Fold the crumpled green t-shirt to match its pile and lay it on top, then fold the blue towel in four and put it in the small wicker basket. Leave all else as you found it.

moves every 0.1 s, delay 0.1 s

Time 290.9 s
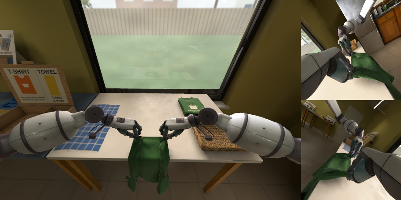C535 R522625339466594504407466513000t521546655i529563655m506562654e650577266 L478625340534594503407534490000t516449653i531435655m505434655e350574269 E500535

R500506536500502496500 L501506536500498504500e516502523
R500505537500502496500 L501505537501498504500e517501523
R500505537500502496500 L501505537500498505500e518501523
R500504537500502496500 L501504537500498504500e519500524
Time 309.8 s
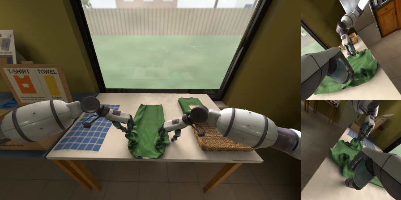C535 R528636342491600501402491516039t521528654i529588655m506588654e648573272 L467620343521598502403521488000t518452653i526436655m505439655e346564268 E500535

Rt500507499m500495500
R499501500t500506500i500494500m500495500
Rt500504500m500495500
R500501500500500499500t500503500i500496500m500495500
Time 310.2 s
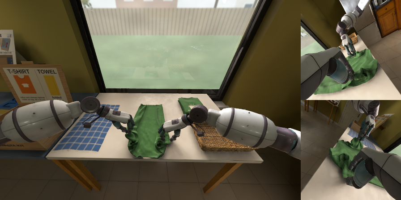C535 R528637341492600501402492516026t522535653i529581655m506582654e648573273 L467620343521598502403521488000t518452653i526436655m505439655e346564268 E500535

R499501500t500504500i500494500m500495500
Rt500504500m500495500
R499501500500500499500t500504500i500495500m500495500
Rt500505500i500494500m500495500
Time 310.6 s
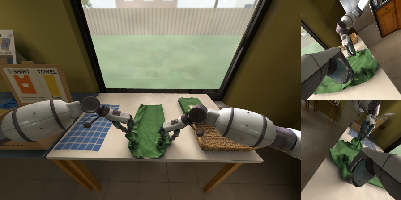C535 R528637342493600501401493516017t522539653i529577655m506577655e648573273 L467620343521598502403521488000t518452653i526436655m505439655e346564268 E500535

R499501500t500505500i500494500m500495500
Rt500505500i500494500m500495500
R499501500500500499500t500505500i500493500m500495500
Rt500505500i500493499m500495500
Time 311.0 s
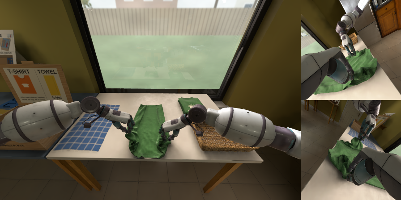C535 R527637342494600501401494516005t522545654i529570656m506571655e647573274 L467620343521598502403521488000t518452653i526436655m505439655e346564268 E500535

R500502500t500505500i500492499m500494500
Rt500505500i500492499m500494500
Rt499506500m500494500
Ri500498499m500495499
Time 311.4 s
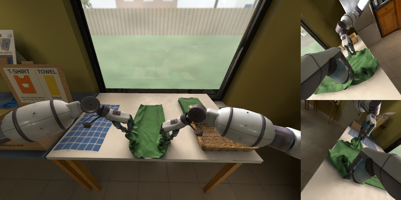C535 R527637342494600501401494516000t522547655i530565656m505564655e647573274 L467620343521598503403521488000t518452653i526436655m505439655e346564268 E500535

Rt501515496i500490497m501496498
Rt502525491i499484494m501493496
Rt503533487i499479491m501491495
hold
hold
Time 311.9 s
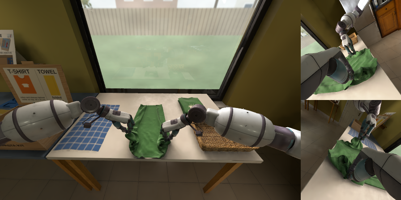C535 R527637342494600501401494516000t520549655i527565655m505563654e647573274 L467620343521598502403521488000t518452653i526436655m505439655e346564268 E500535

Ri501478491
hold
hold
hold
hold
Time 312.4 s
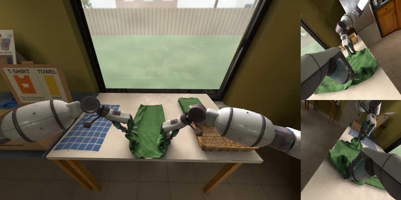C535 R527637342494600501401494516000t520549655i532562655m505563654e647573274 L467620343521598502403521488000t518452653i526436655m505439655e346564268 E500535

R501496500500500501500
R502491500500500503500
R504484500500500505500
R505479500501500506500e509493490
R505477500501500507500e509491490
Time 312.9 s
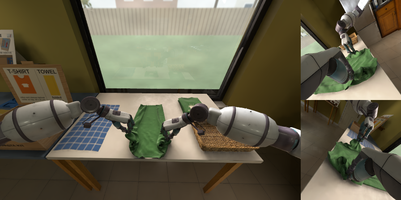C535 R528632341489599502402489516000t520549655i532562655m505563654e650571271 L467620343521598502403521488000t518452653i526436655m505439655e346564268 E500535

R505478500501500507500
R505483500501500505500 L500500500500500501500
R503488499500500504500
R501493500
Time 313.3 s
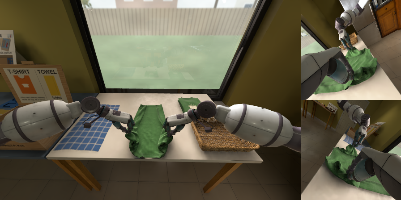C535 R530624342481598503403481515000t520549655i532562655m505563654e652569268 L467620343521598503403521488000t518452653i526436655m505439655e346564268 E500535

hold
hold
hold
hold
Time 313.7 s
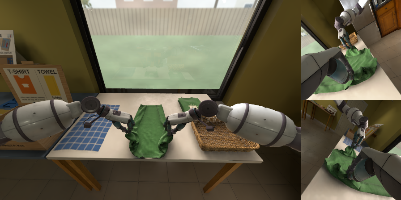C535 R530622342480598503403479515000t521550654i532562655m505562654e653569267 L467620343520598503403520488000t518452653i526436655m505439655e346564268 E500535

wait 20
R504497499501500501500 L503496500
R509493499501500503500 L506492499500500501500
R515489498501500505500 L511487498500500502500
R519486497501500506500 L514483497500500503500
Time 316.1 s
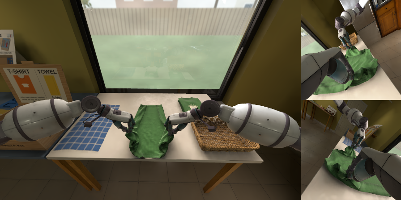C535 R532620341477597504404476515000t521551654i532562655m505562654e655568263 L469617343519598502403520488000t518452653i526436655m505439655e347563270 E500535

R521486497501500506500 L514482498499500503500
R520486498500500506500 L513482498499500503500
R516489498500500505500 L511486498500500503500
R512492499500500503500 L508490499
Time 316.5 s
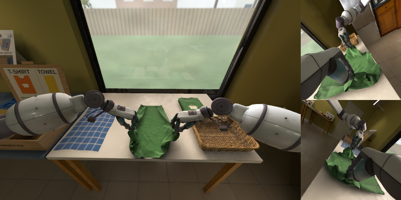C535 R539615340469595505406469515000t521551654i532562655m505562654e659566257 L474611342516599502402516488000t518452653i526436655m505439655e349561274 E500535

R506495499 L504495499e502495504
hold
hold
hold
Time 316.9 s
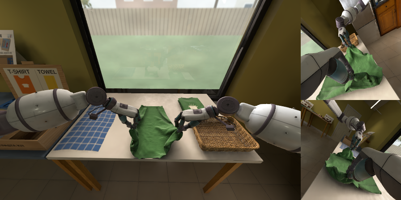C535 R543612340466594505407466515000t521551654i532562655m505562654e661565253 L476608342514599502402514488000t518452653i526436655m505439655e350559276 E500535

hold
hold
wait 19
R500501501501500501500 L506500501499500501500
R501501503 L513500503499500502500
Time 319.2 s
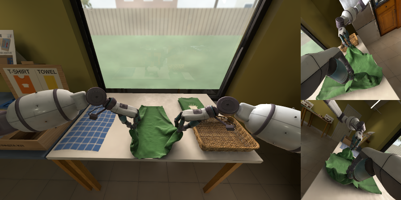C535 R543612340466594505407466515000t521552654i532562655m505563654e661566253 L476608342514599502402514488000t518452653i526436655m505439655e351559277 E500535

R502501504500500501500e500499501 L520502504500500503500
R502501505500500502500e500499501 L525503505500500504500
R502502505500500502500 L526504505500500504500
R502502505500500502500 L525505504500500504500
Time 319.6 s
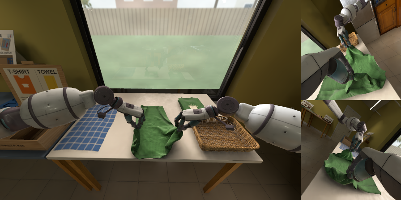C535 R543613341465593506408464514000t521552654i532562655m505563654e661565254 L484609343510600501401510488000t518452653i526436655m505439655e356559284 E500535

R502502505501500502500 L524509503500500503500
R502502505501500502500t504528488 L524511503500500502500e518502518
R502502505 L523514503e517503516
R501501504500500502500 L521516503500500501500
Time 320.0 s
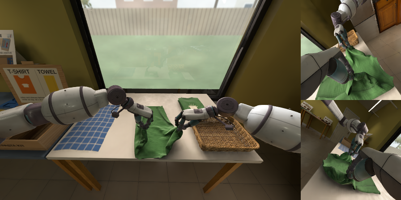C535 R544614344462592506409461514000t521552654i532562655m505563654e660567254 L495613345505600500401505488000t518452653i526436655m505439655e367561295 E500535

R500501503 L519519503500500502500
R500502503500500501500 L518519503500500502500
R500502503500500501500 L516520502500500502500
R500502503 L514521502500500502500
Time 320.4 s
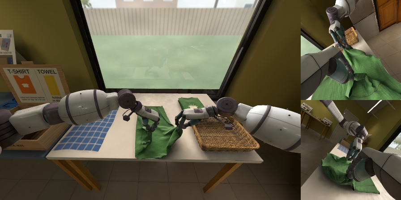C535 R544614345460591506410459514000t521552654i532562655m505563654e660568254 L502620346503600500401503488000t518452653i526436655m506443653e373564299 E500535

R501502502501500501500 L510518502
R500501501 L507514501501500501500
R500500501 L503507501
L501502500
